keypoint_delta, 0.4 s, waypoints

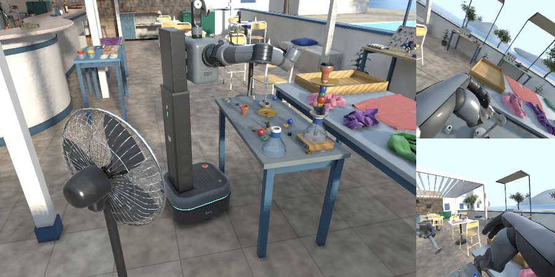R 473 386 1906, -30 59 75, 65 -45 61, 50, tips 17 14 124, 27 80 125, 6 80 125, -13 40 67. L 294 426 2200, 55 43 -71, -76 -9 -65, 10, tips 16 -33 123, 25 -60 125, 6 -59 124, -13 -42 57. Base. Camera 1492, -1 45 89, 100 1 0

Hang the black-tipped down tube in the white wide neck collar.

R458484563490446541482430519t500499500i500499500m500500500r500501500 L498470501509432483496429467t506464483i498519492m500516491r500500500 B500500500
